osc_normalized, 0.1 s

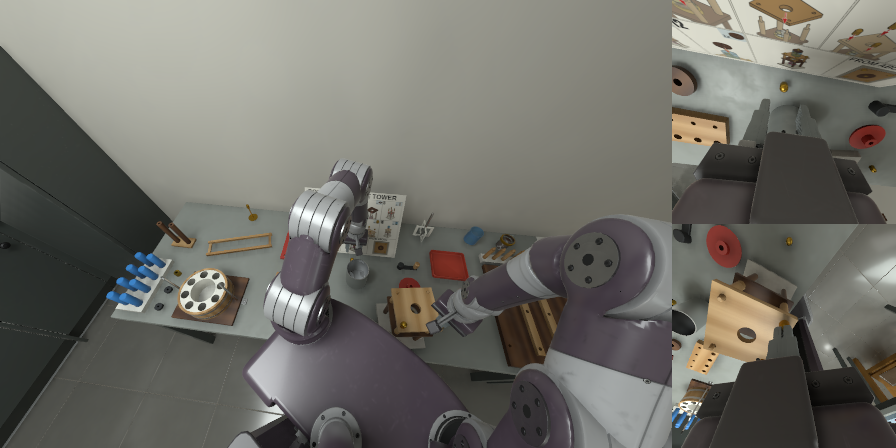R 298 -86 284, -1 0 -100, -22 -98 0, 1. L 418 288 110, 0 0 -100, 53 -85 0, 39. Base. Head 39 54. Camera 0 47 961, 45 36 -81, 63 -78 0

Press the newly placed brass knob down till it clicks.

[-0.002, -0.002, -0.002, -0.006, -0.002, 0.000, 1.00, 0.000, 0.000, 0.000, 0.000, 0.000, 0.000, 0.17, 0.000, 0.000, 0.000, 0.000, 0.000]
